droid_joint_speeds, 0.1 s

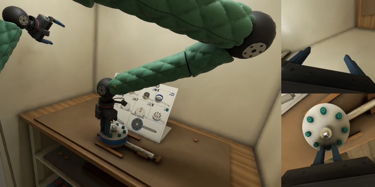R joints 56 80 -105 135 -132 63 114, 377 -386 77, 0 0 -100, -74 -68 0, 23. L joints 13 -5 -29 136 -11 -73 65, 664 -45 470, 93 -31 -22, 0 58 -82, 110. Torso joints 923. Base. Camera -244 -488 486, 95 -6 -32, -2 -99 12

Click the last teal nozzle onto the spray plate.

[0.04, 0.28, 0.06, 0.14, 0.08, 0.00, -0.18, 0.46, 0.00, 0.00, 0.00, 0.01, 0.00, 0.00, 0.00, 0.00, 0.001, 0.000, 0.000, 0.00]
